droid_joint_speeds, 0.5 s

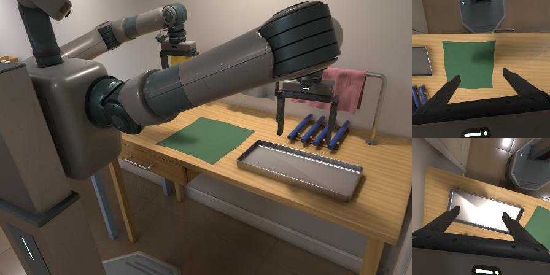R joints 16 115 -24 114 110 -75 14, 384 -590 974, 0 0 -100, 1 100 0, 128. L joints 99 5 -77 95 -80 102 -88, 515 -87 1034, 0 0 -100, 0 100 0, 128. Torso joints 629. Base. Camera -428 -751 1419, 75 46 -48, 48 -87 -8

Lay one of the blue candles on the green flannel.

[0.25, -0.19, -0.20, -0.07, -0.14, -0.02, 0.10, 0.00, 0.00, 0.00, 0.00, 0.00, 0.00, 0.00, 0.00, 0.00, 0.001, 0.000, 0.000, 0.000]
